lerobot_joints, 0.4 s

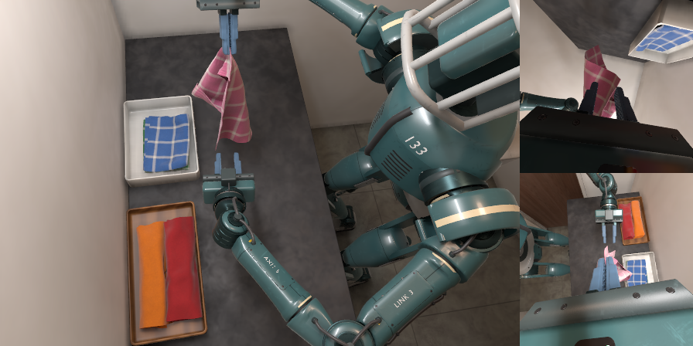R joints 97 44 -50 86 116 -106 -39, 449 -178 445, 4 57 -82, 99 8 11, 3. L joints 79 34 -88 92 -38 39 110, 471 -52 210, -8 -93 -36, 100 -9 0, 31. Torso joints 324. Camera 511 372 1063, -12 -40 -91, -99 15 6
{"right_j1.pos": 97.5, "right_j2.pos": 44.2, "right_j3.pos": -50.2, "right_j4.pos": 86.5, "right_j5.pos": 116.4, "right_j6.pos": -105.9, "right_j7.pos": -39.0, "right_grip.pos": 2, "left_j1.pos": 79.3, "left_j2.pos": 34.0, "left_j3.pos": -88.5, "left_j4.pos": 92.2, "left_j5.pos": -38.1, "left_j6.pos": 39.3, "left_j7.pos": 110.5, "left_grip.pos": 28, "t1.pos": 324.5}

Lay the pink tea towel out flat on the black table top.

{"right_j1.pos": 97.5, "right_j2.pos": 44.2, "right_j3.pos": -50.2, "right_j4.pos": 86.5, "right_j5.pos": 116.4, "right_j6.pos": -105.9, "right_j7.pos": -39.1, "right_grip.pos": 0, "left_j1.pos": 77.2, "left_j2.pos": 28.5, "left_j3.pos": -84.9, "left_j4.pos": 80.7, "left_j5.pos": -34.8, "left_j6.pos": 50.2, "left_j7.pos": 103.1, "left_grip.pos": 28, "t1.pos": 324.4}
